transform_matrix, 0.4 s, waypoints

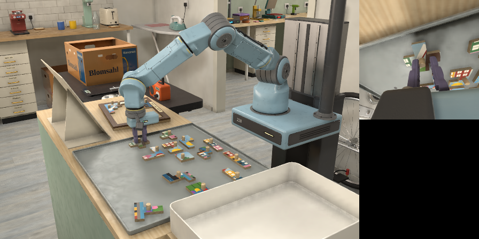R 673 -4 889, 0 -1 -100, -100 6 0, 21. Base. Camera 1134 1109 1417, -46 -81 -36, -86 50 -2
matrix: -0.063 -0.998 -0.003 0.673 -0.998 0.063 -0.007 -0.004 0.007 0.003 -1.000 0.889; gripper: 0.021
base: 0.000 0.000 0.000

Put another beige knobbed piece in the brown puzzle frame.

gripper: 0.000
